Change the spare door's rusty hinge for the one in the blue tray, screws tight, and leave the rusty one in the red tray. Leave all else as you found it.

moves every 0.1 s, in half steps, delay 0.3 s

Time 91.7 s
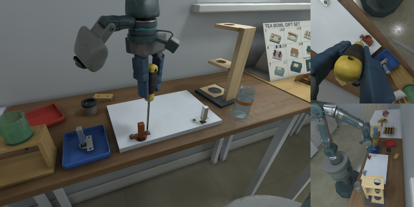C532 R494556349500600499420500440026e540444281

R504496500500616500500
R504498500500616500500
R504498495502618499500
R504498495502618499500
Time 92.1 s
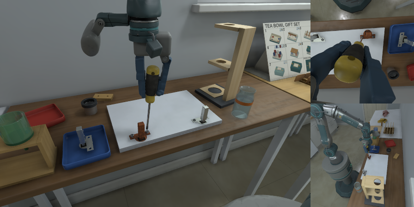C532 R495556349500600499402500518026e541444281

R505496497500618500500
R505498497500610500500
R503500498500572500500
R501504494502530499500
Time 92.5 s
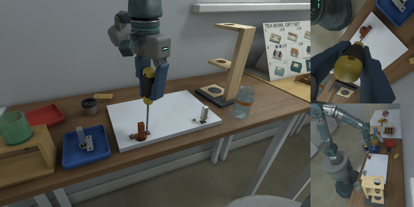C532 R495556349500600500446500584026e541444281

R500510496
R501514497500498500500
R501510502498490501500
R501504502498474501500
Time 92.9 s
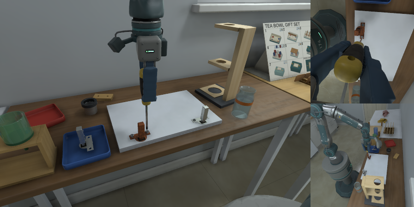C532 R496557348500600500486500599026e541444281

R498504501500434500500
R498502501500398500500
R496502500500376500500
R496502500500372500500
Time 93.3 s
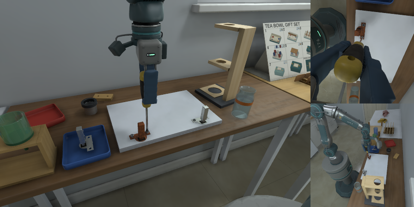C532 R496558349500600499474501597026e540444282

R498502497501372502500
R499502498499374503500
R496502498498374501500
R495502496499372498500
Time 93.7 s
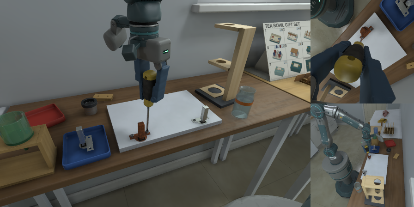C532 R495558349501600500416501555026e540444282

R497502495500372500500
R501502494499372503500
R501502494498372501500
R503502493500372500500
